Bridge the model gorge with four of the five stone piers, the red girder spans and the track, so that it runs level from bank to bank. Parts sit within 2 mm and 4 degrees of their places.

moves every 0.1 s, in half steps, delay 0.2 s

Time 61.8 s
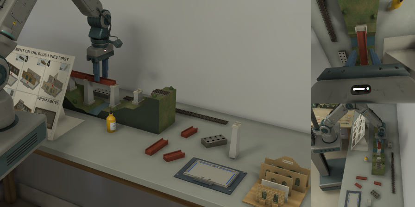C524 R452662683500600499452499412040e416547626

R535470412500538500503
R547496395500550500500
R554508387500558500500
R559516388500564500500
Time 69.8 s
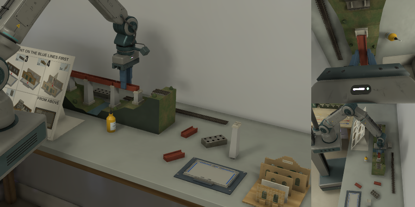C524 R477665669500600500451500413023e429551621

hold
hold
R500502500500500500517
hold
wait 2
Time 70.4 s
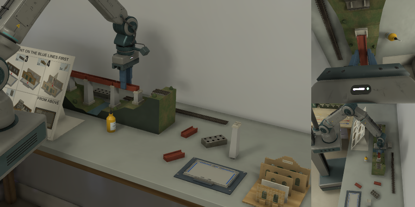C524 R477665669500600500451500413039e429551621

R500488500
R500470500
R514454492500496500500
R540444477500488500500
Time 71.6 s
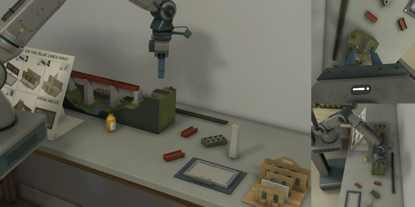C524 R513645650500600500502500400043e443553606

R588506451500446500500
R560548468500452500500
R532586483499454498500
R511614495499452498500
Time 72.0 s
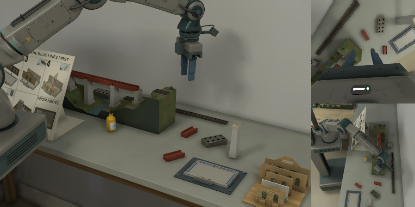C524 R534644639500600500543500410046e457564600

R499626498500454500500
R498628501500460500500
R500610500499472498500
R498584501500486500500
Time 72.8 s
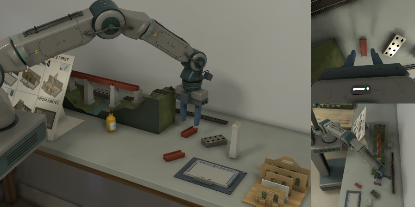C524 R536686638500600499578500437046e468586600

R500500500
hold
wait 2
R497514499
R497530497502502499500
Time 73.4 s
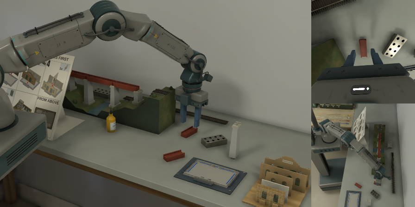C524 R536686637500600500578500437046e469587599

R499538498
R501534497
R500522500
hold
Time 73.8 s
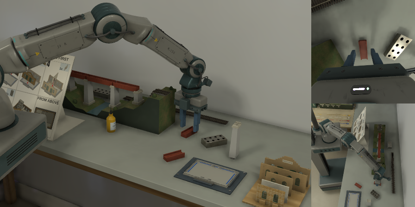C524 R536692637500600500577500436046e470589599

hold
R498500501500500500472
hold
R500500500
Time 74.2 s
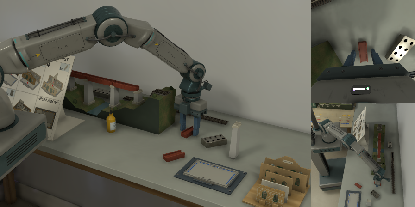C524 R536694637500600500577500436046e470591600

hold
hold
R500500500500500500494
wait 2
R500482500
R500460500500502500500
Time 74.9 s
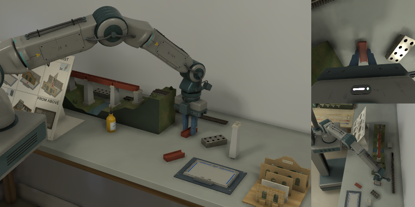C524 R536695637500600500577500436023e470591600

R500426500499514498500
R500398500500528500500
R496380502500540500500
R491376504498548501500
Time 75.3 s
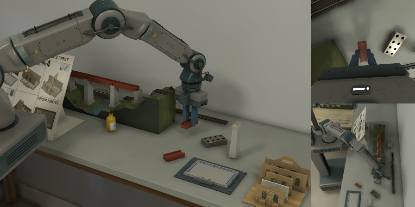C524 R536683637501600500572499431023e468585599

R475378513498556501500
R462384524500562500500
R442396533500564500500
R427410542500566500500e437430516
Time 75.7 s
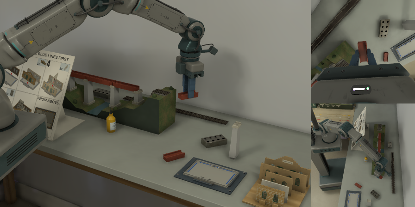C524 R532656639501600500541500409023e460570600

R413428550500566500500
R404446555500562500500
R402478555501556502500
R409510552501550502500
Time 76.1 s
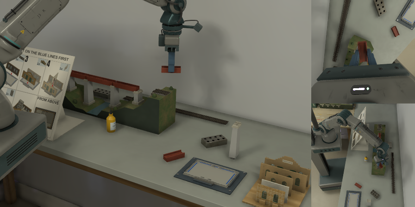C524 R515638649501600500493500400023e446554604

R431552538500544500500
R456584524500536500500
R477584513500522500500
R493564503
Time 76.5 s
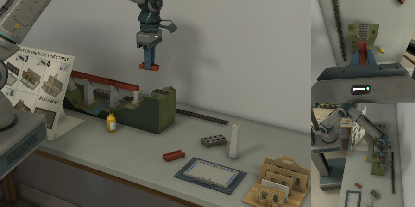C524 R498644658500600500458500409023e434548610

R500536500
R500518500
R500506500
hold
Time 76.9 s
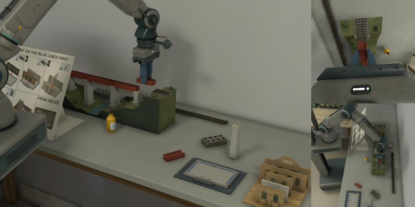C524 R496656659500600500452500412023e436552614

R500500500
hold
R500500500
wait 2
R499504498501502502500
R501510497
R501518497
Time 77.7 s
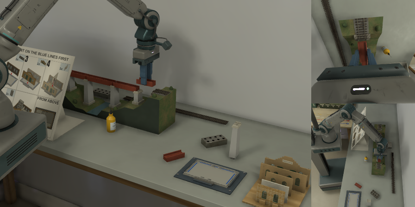C524 R496657659500600500452500412023e436552614

R500524500
R500524500
R502520499
R502514499
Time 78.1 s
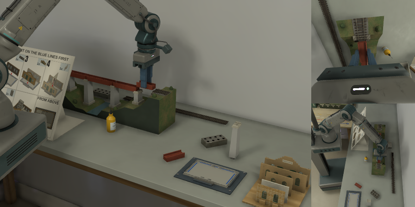C524 R496660659499600500452500412023e438553615

R502510499
R500510500
R500510500
R500508500
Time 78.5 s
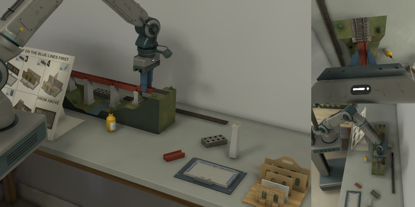C524 R496664659499600500452500412023e439555616

Re506502493
hold
R500502500
hold
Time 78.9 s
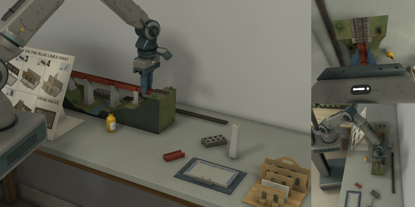C524 R496665659499600500452500412023e440556616

hold
R500502500500500500517
hold
hold
hold
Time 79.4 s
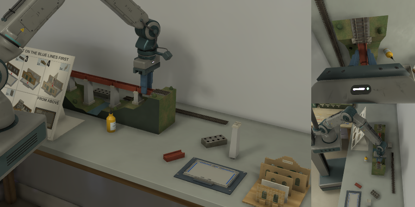C524 R497665659499600500452500412028e440556615

R498488501
R500470500
R502440495500494500500
R506410484500486500500
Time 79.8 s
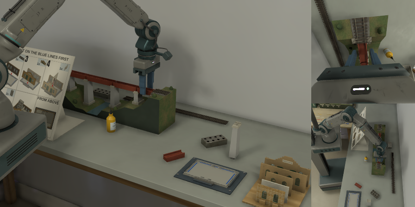C524 R496665659499600500452500412040e440555615

R515404460500478500500
R529424428500470500500
R539460401499462503503
R543498386499456503500
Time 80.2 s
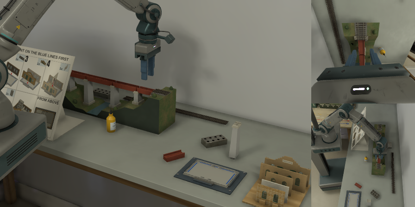C524 R498648655500600500460500408040e436548609

R545524381500454500500
R543534382500452500500
R544540383500450500504
R543548386500450500500
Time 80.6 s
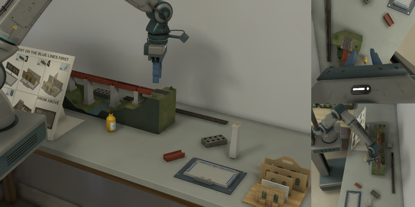C524 R507645631499600500491500400043e439545596

R540562394500452500500
R536578405500454500500e552538446
R528594426500460500500e555548453
R520610447500466500500e554558469
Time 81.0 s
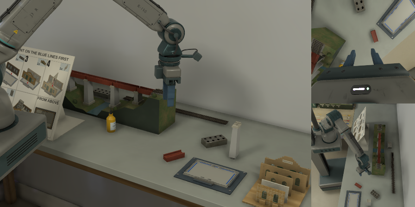C524 R517656606500600500528500404047e447550584

R510604469499476498500e547558483
R503582488499488498500
R500552496
R500528500
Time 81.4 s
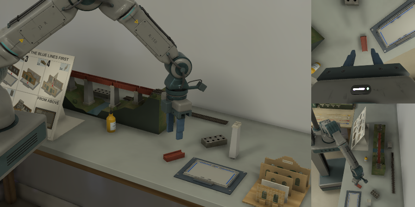C524 R522678594499600500551500414047e459561576

R500510500
R500502500
hold
hold
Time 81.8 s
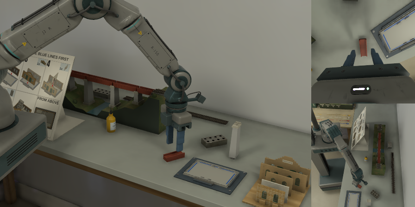C524 R522686593500600500552500415047e462566577

R500500500
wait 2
R500516500
R499534498
R500542500501502502500
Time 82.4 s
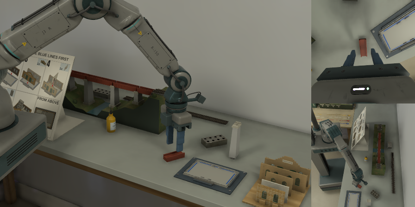C524 R523686593500600500552500415047e462566577

R500536500
R500522500
hold
hold
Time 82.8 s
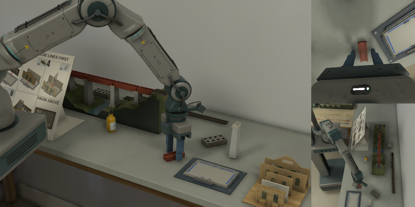C524 R522695593499600500552500414047e465571577

R498500501499500498471
hold
R500500500
hold
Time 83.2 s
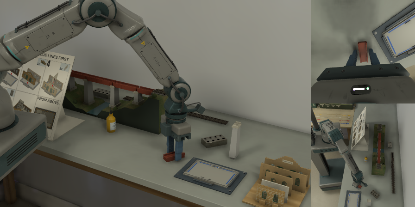C524 R522695593500600500552500414023e466571577

hold
R500500500500500500494
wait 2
R498482501
R498458501500498500500
R495426504500490500500
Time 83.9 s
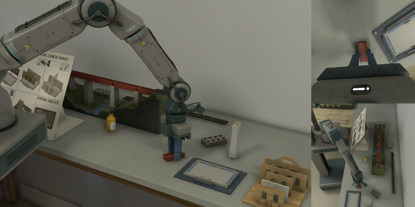C524 R523695593500600500552500414023e466571578

R488406512501482502500
R464414536501474502500
R440434562498468501500
R425456580498464501500
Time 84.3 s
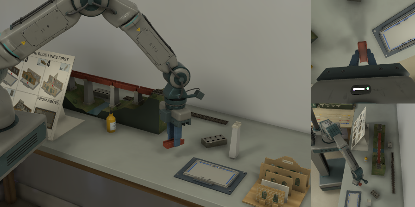C524 R521681595500600500558500418023e460562576

R417468588501460502500
R413474590501458502500
R413474590500454500500e461466524
R413474590500450500500
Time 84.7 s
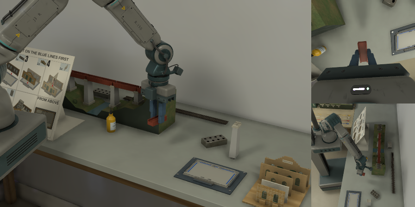C524 R506670610500600499577500437023e449551582

R415474589501450502500
R413476590501448502500
R413476590500446500500
R413474590500446500500
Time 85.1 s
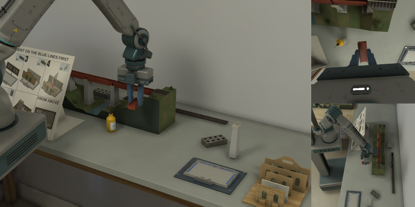C524 R486664630500600499595500469023e440544588

R413474590500446500500
R414474592501448502500
R414474592501448502500
R416474591500448500500
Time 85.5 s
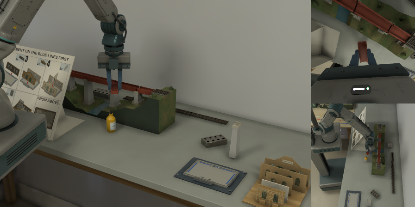C524 R467658649501600499600499510023e433540595

R415476589500448500500
R413476590500450500500e493512538
R413474590500452500500
R416474591500456500500
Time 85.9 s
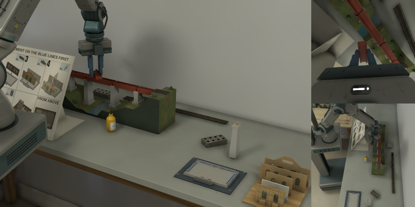C524 R448653669501600499588500548023e428540603

R413476590500460500500
R413476590500462500500
R416482586501466502500
R432508573501474502500
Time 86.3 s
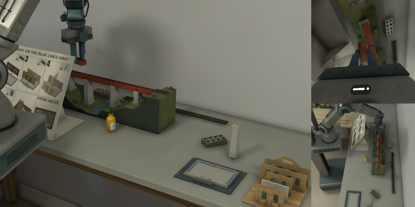C524 R428647688502600499567500574023e426544613

R450536554500480500500
R472552530502488499500
R490552511
R498536501
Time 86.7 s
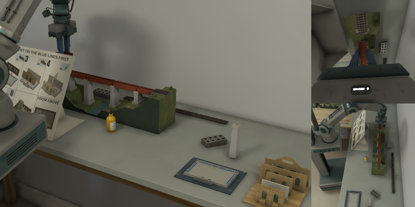C524 R413649704501600499550501587023e423551627

R500518500500500500500
R500506500
hold
R502500499
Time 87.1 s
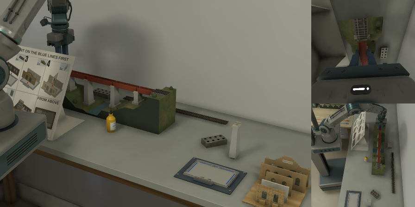C524 R411657706502600499548500588023e423555630

hold
hold
R499500498
hold
hold
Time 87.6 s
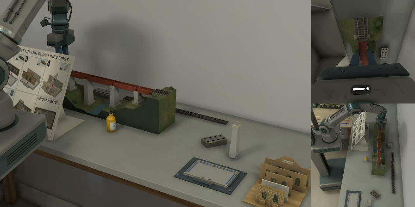C524 R411657706502600499548500588023e423555631

hold
R500504500501500502500
R498510501503502501500
R498518501
R497524499
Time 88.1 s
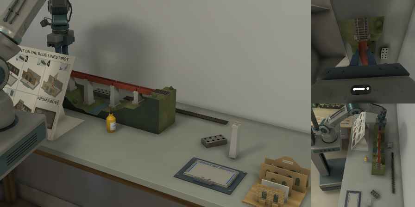C524 R411658705501600500548500588023e424555630

R500522500
R500518500
R498514501
R498512501e509510505
